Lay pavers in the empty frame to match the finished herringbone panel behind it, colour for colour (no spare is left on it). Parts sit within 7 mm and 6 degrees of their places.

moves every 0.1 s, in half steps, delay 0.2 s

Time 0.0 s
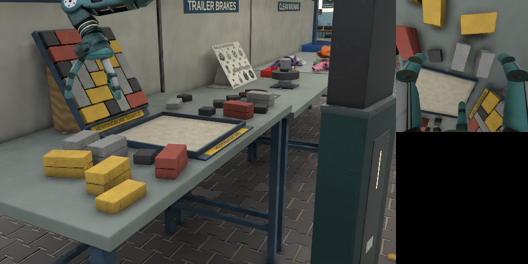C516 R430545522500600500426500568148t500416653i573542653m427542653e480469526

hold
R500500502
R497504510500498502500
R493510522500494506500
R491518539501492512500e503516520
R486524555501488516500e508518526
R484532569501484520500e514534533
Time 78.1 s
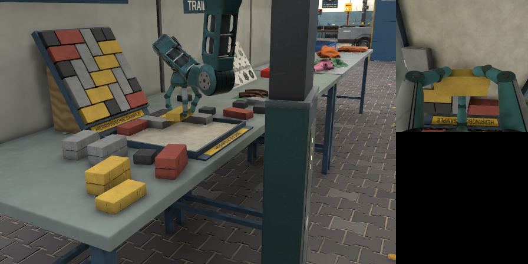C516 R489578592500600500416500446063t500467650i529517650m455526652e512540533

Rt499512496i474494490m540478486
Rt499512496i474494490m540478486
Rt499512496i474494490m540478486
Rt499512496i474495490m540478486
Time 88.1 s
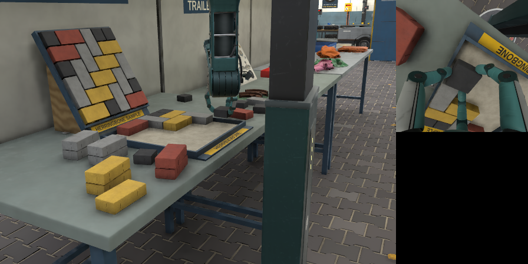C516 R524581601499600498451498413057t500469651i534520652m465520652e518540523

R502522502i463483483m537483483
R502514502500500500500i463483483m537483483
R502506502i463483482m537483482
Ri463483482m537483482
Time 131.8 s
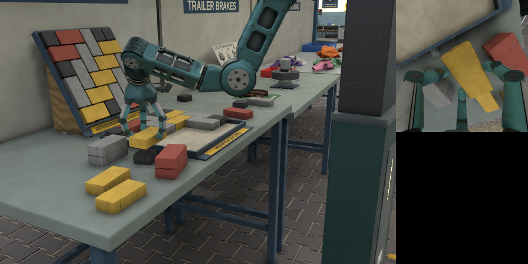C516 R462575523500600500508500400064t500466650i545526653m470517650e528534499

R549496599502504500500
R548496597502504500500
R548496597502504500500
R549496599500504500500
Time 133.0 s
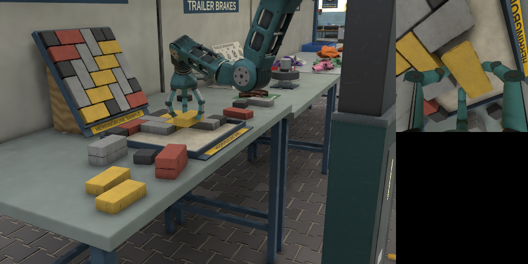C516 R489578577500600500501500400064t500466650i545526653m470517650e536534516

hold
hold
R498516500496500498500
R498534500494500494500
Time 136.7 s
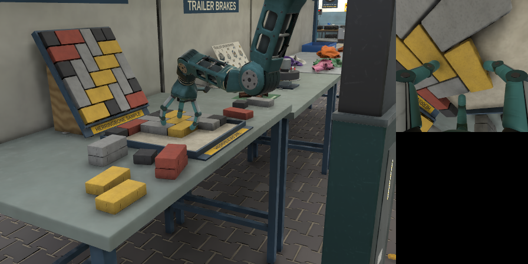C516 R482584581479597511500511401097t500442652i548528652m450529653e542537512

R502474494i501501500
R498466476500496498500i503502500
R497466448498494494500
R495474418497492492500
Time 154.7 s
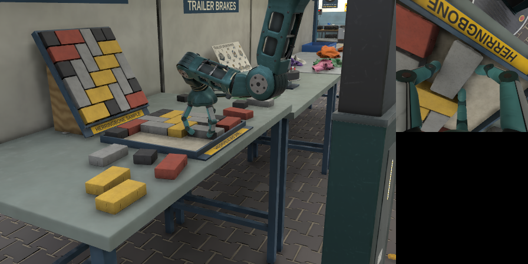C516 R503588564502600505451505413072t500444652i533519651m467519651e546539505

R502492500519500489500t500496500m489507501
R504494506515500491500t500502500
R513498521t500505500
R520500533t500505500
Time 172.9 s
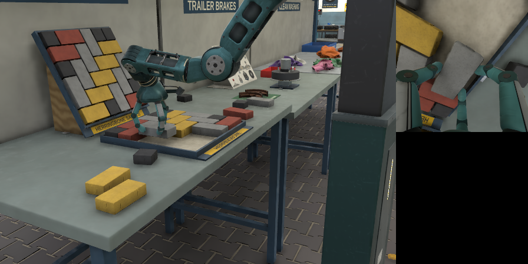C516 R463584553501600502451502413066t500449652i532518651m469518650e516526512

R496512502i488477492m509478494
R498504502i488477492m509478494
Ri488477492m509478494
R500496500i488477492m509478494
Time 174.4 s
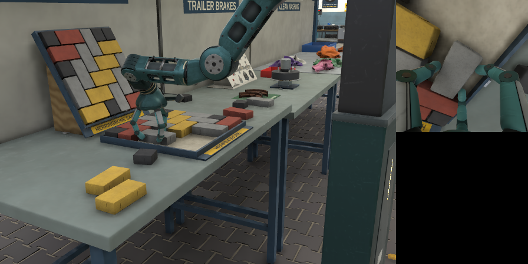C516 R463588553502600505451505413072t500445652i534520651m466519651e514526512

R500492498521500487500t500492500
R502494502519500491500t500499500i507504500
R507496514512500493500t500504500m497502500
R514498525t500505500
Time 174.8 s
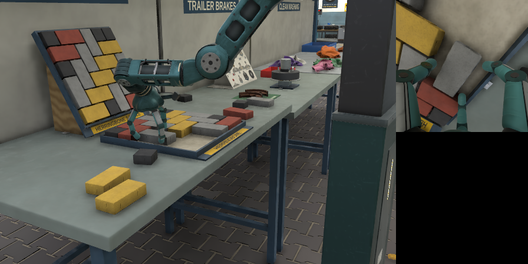C516 R463587553510598519452521415100t500436652i548528652m452528652e511524509

R520500533t500505500
R520500535
R516500529m499500501
R511500519502500500500
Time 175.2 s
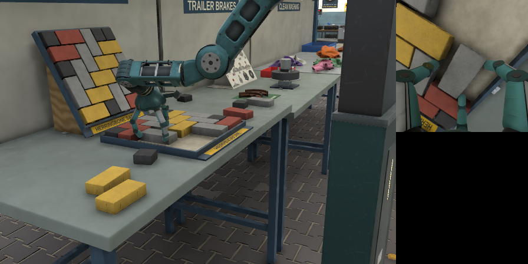C516 R466586559512597520453524415098t500442652i550529652m451529652e512525511

Ri500500501
R502500504
hold
hold
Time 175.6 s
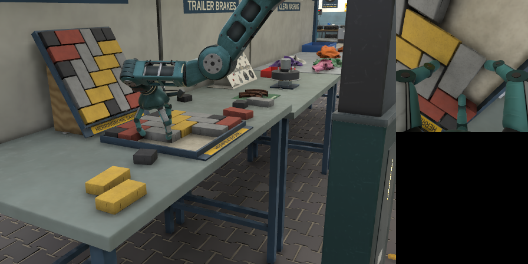C516 R467586562512597521453524415099t500443652i550529653m450529653e513525512

R498496496
R497490492
R498478494
R498470494
R496466474498498500500
R493470448496494500500
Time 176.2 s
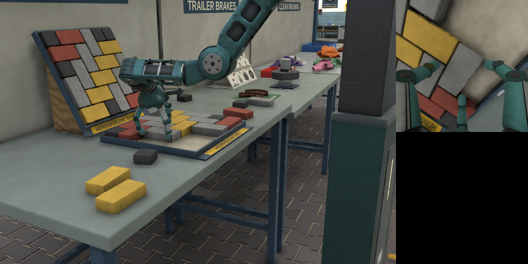C516 R467583561512597521453524415099t500443652i550529653m450529653e514525511

R489480417494488500500
R485492397492486501500
R485500387492484501500
R483502387492484501500
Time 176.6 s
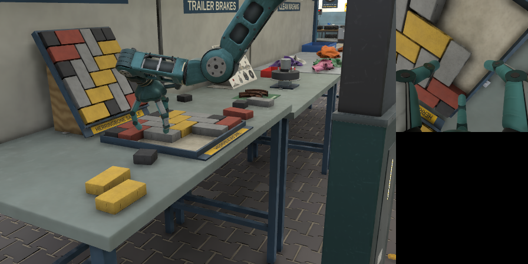C516 R465578548510598519458522412099t500443652i550529653m450529653e516528505

R483508387490486501500
R485514387490486501500
R485520389490486501500
R485522389492484503500
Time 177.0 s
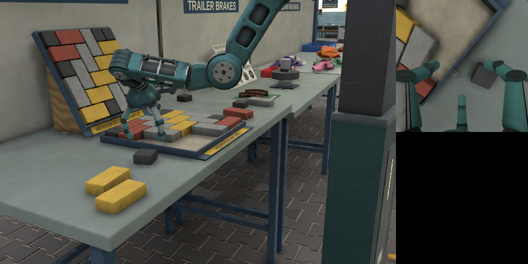C516 R461579525508599515467516407099t500443652i550529653m450529653e517529496

R483518389492484505500
R485512389490484505500
R485506387490486503500
R483502387490486503500
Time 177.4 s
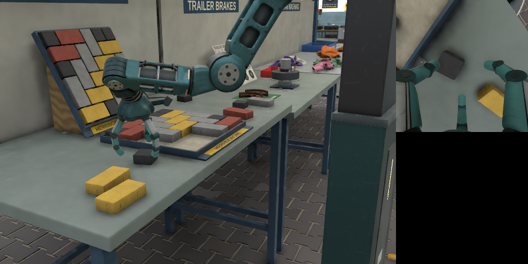C516 R458583502504599510478511403098t500443652i550529653m450529653e517529488

R483502387492484503500
R483500387492484503500
R485496387492484503500
R485492391492486503500
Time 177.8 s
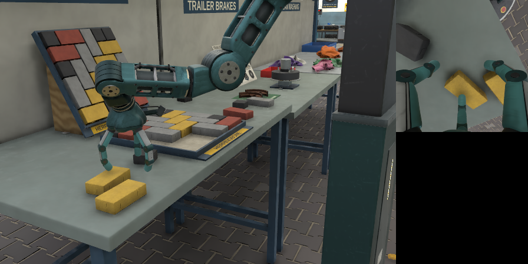C516 R455584478502600505488505401098t500443652i550529653m450529653e513525478

R488500411494488502500
R490508437496490502500
R496510468
R497504490
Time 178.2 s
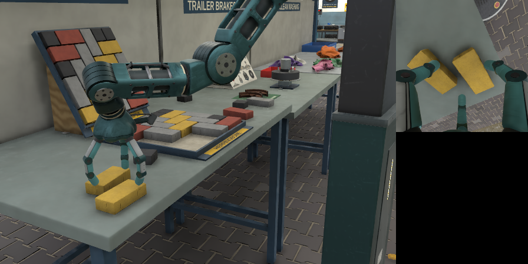C516 R452584458500600501498501400098t500443652i550529653m450529653e509519469

R500500502498500500500
hold
hold
R500522500t500502500i499499499m502499499
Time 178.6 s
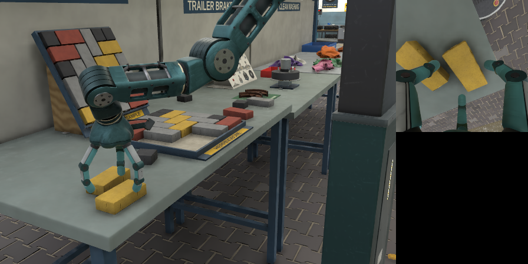C516 R451584455500600500499500400098t500443652i550529653m450529653e509519468

R500542500t500508500i494496499m507496499
R500534500t500512500i490494500m510494500
R500514500t500512500i489494500m511494500
Rt500511500i490494500m511494500
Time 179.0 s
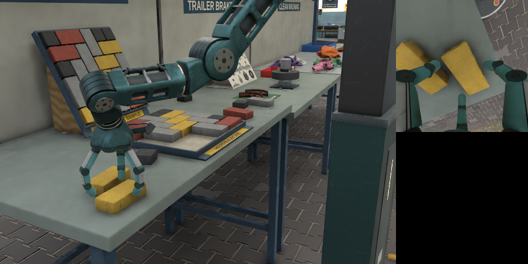C516 R451590455500600500499500400090t500447652i546527652m454527652e508518468

Ri499500500m507496500
Rt500509498i486492497m512493497
Rt500519495i473484492m524486492
Rt500526491i462478486m532481486
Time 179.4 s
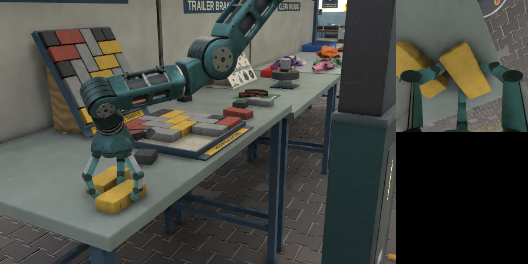C516 R451590455500600500499500400076t500456653i543525653m462522653e508518468

hold
Rt500521493m527484488
R502496500t500516494m525485489
R500490500t500515495m524487490
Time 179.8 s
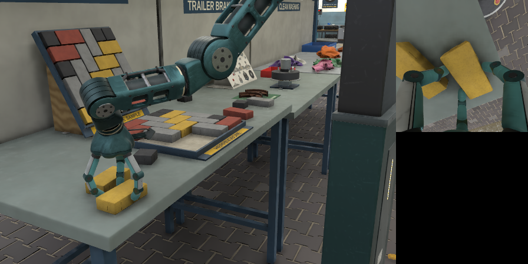C516 R451590455500600500499500400064t500466650i545526652m470517650e508518468

R500484498
R498480498
R500480504
R509470521
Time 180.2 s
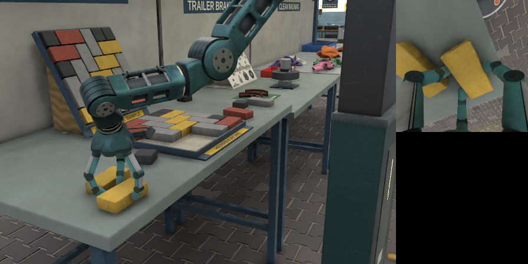C516 R451589455500600500499500400063t500466650i545526653m471517650e509518468

R519466545m523488490
R531474572m523488490
R538488592m524489490
R543494601m524489490
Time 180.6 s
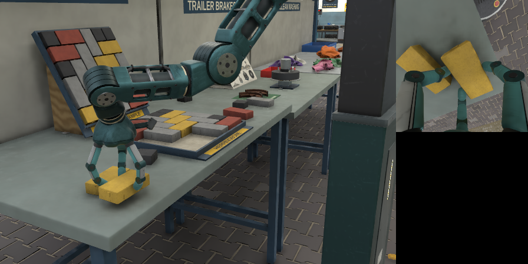C516 R454583461499600500499500400063t500466650i545526653m471517650e514524474

R541492602m524489490
R541488600m524489490
R540484598m524490490
R542480597m524490490
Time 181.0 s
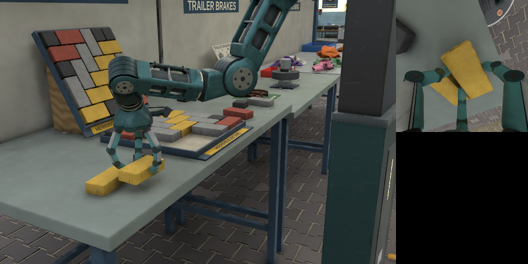C516 R462582481500600500499500400063t500466650i545526653m471517650e526533485

R543480599m524490490
R541484600m524490490
R541488600500498498500m524491490
R541490600i460477485m525491490
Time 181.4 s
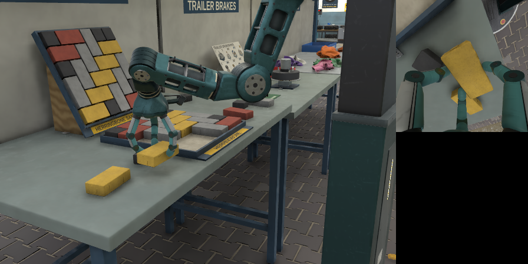C516 R471579501500600500499500400063t500466650i545526653m471517650e535537493

R543490599m525491490
R543490599502500500500m525491490
R543490599m525492490
R541488600m525492490
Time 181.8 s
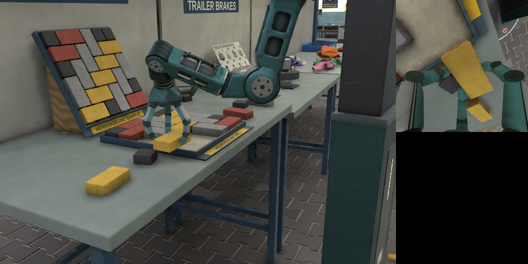C516 R479577522500600499500499400063t500466650i545526653m471517650e543539498

R541490600m525492490
R541492600m525492490
R540498596m525492490
R531508576m525492490
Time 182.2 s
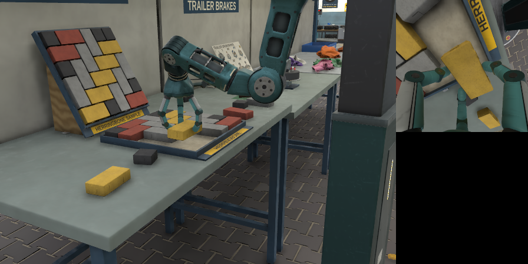C516 R488576543500600499500499400063t500466650i545526653m471517650e545539501

R521516553m525492490
R510512525m525493490
Rt501514495m525493490
R500498498t501513496m525493491
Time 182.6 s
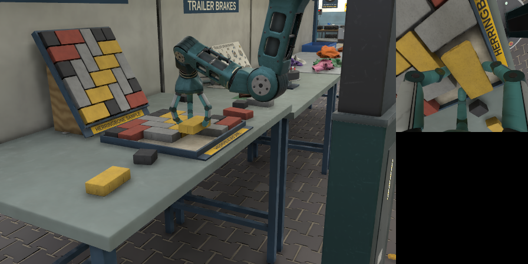C516 R494578557500600500500500400063t500466650i545526653m471517650e546539504

Rm525493491
R500500498m525493491
R500516500498500498500m525493490
R500534500496500496500m525494490
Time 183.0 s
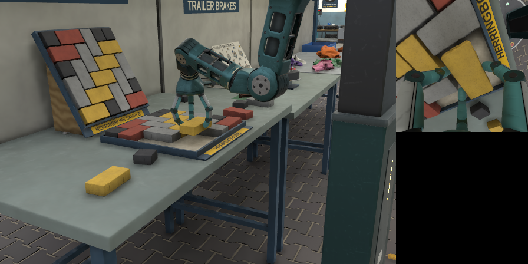C516 R494579557500600500500500400063t500466650i545526653m471517650e546539504

R500538500496500498500m525494491
R500530500t501513496m525494491
R504520502t501513496m525494491
R504512506t501513496m525494491
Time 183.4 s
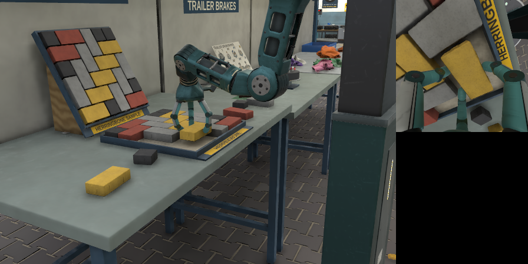C516 R493585557501600498500498400063t500466650i545526653m471517650e547539504

Rt501513496m525494491
R500500502t501513496m525495491
Rt501513496m525495491
Rt501513496m525495491
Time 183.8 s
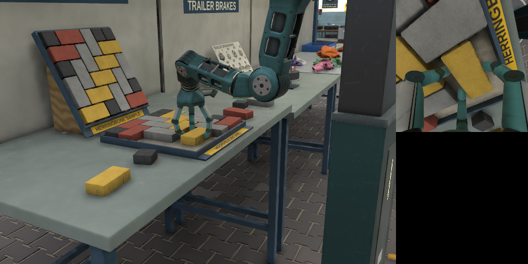C516 R494588558501600498500498400063t500466650i545526653m471517650e547539504

R502498500t501510497i469482491m519496494
R502500500t500503499i489494499m507499499
R502502500t500499500i501500500m499500500
R500500500500500500500
R500498498502500504500t500498500i501500500m499501500
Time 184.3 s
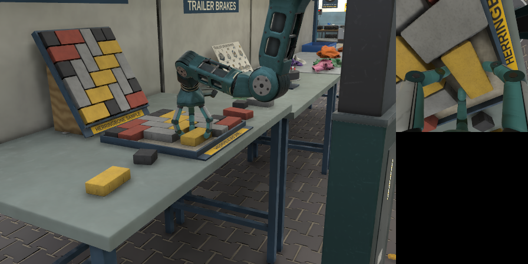C516 R494588558501600498500498400065t500466651i546527653m470517651e547539504

R502492498507500516500t500497500i501500500m498501500
R504484496514500525500t500491500i503502500m493504500
R504482496516500529500t500483501i509505500m483510501
R500482498516500527500t500482501i511507499m482510501
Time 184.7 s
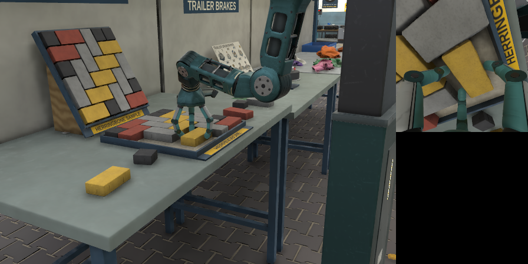C516 R494587558495600501500501400070t500463651i549528653m468518651e552540500

R492490505511500517500t500487501i507504499m488507501
R485496509505500508500t500494501i501501500
R479500513i497498500
R479500513i496498500
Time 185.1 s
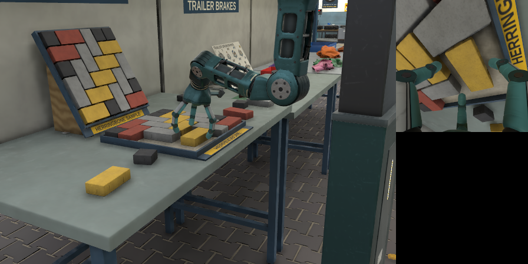C516 R493584558479597511499511401103t500444652i558534652m451528652e557540497

R481500511i494496500
R484500507i492496501
R488500505i492496501
R492500505i493496501
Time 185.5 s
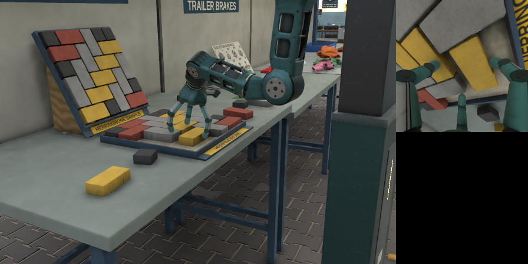C516 R489584560479597510499511401104t500443653i558533652m451528652e554540499

Ri493496501
hold
hold
hold
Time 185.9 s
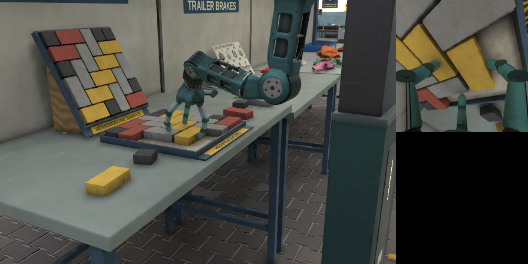C516 R488584561479597511499511401100t500443653i553530653m451528652e553540500

R496498502t500498500i499500500m498501500
R494500504
Ri501500500m498501500
R498500500i501500500
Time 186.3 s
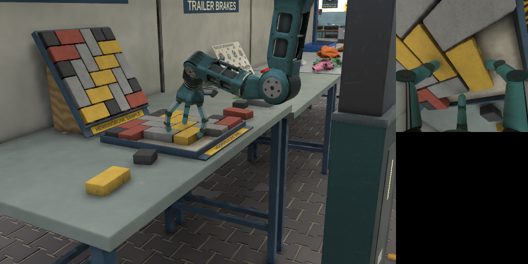C516 R487584562479597511499511401101t500442653i553530653m450529652e552540500

R506494496
R513488491i501501500
R512480493
R504474494i500500499
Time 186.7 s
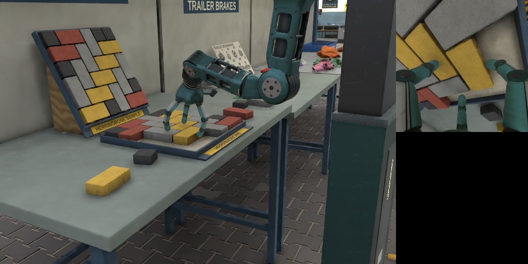C516 R488583561479597511500511401103t500441653i553531653m449529652e553540499

R489470481500498496500i499499500
R473472462498492494500i497499500
R458480439497488490500
R449494421497484488500
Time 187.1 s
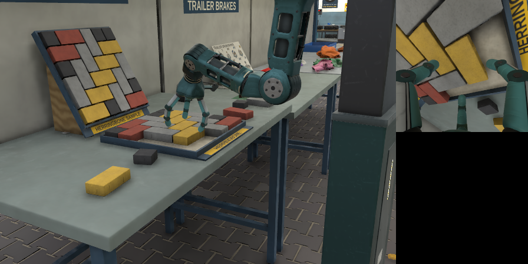C516 R486578557480598510502511401102t500441653i553530653m449529652e552540500

R444504413497484486500
R444510413495484486500
R444512413493484486500
R444512413493482486500
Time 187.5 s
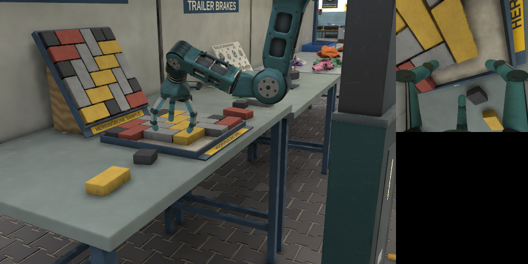C516 R476578540489599507513508401101t500441653i552530653m449529652e545539499

R442512414493482488500
R446516417493484488500
R458522437495488492500
R473526458496492494500
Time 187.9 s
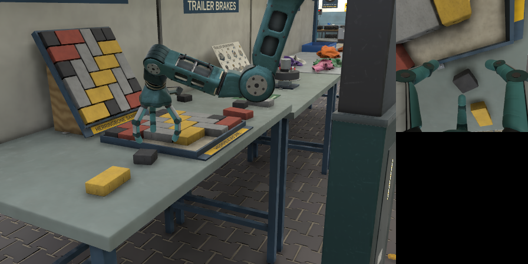C516 R465580522497600502526502403101t500441653i551530653m449529652e535537498

R487520479
hold
hold
hold
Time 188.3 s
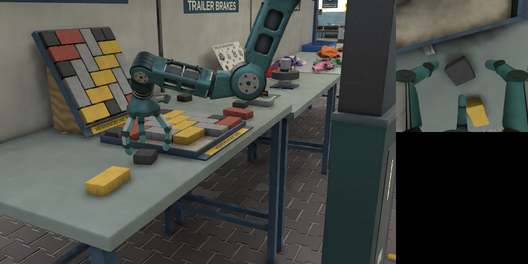C516 R461584516500600500529500404101t500441653i551530653m449529652e531536496

hold
R500522502t500502500i498499500m503498500
R500540502t500508500i493496500m508496500
R502534500t500511500i490494500m511494500
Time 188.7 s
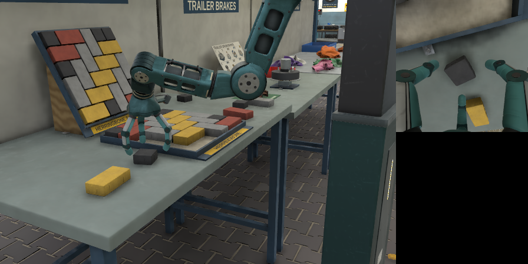C516 R461585516500600500529500404101t500441653i551530653m450529652e532536496

R500514500t500509500i490494500m511494500
Rt500509500i490494500m510494500
Rt500511500i490494500m510494500
Rt500512500i489494500m510494500
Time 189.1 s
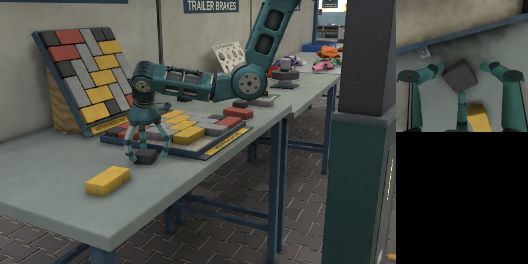C516 R461590517500600500529500404076t500453653i540523653m461522652e532536496

Rt500512500i489494500m499500500
Rt500499500i489494500
Rt500510497i490494496m515492496
Rt500520493i479488490m531482488
